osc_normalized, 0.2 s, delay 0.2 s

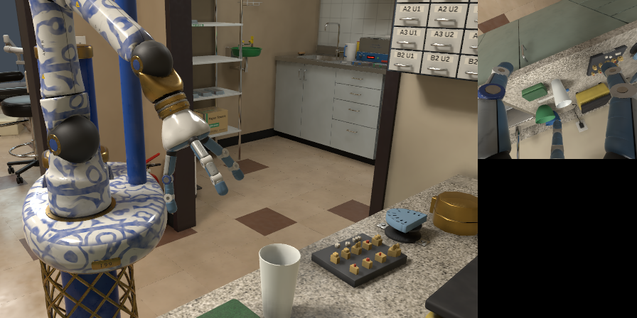R 386 223 155, 40 30 -87, 39 80 46, 142, tips 0 -82 147, 71 41 147, -71 41 147. Base. Camera 1085 7 463, -88 34 -32, 36 93 1

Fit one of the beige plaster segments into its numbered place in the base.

[-0.005, 0.019, 0.004, 0.000, -0.008, 0.025, -1.00, 0.000, 0.000, 0.000, 0.000, 0.000, 0.000, 0.000, 0.000, 0.000, 0.000, 0.000, 0.000]
